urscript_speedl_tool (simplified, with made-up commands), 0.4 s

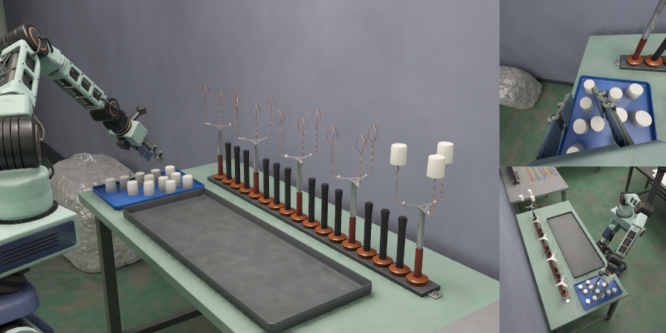R -334 600 1909, 37 71 60, 85 0 -52, 46. Base. Camera 696, -1 32 95, 100 2 0

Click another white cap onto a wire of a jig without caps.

speedl(in_tool([-0.038, 0.001, 0.044, 0.00, 0.00, 0.00]), a=5)
rq_move(171)
set_base([0.000, 0.000, 0.000])
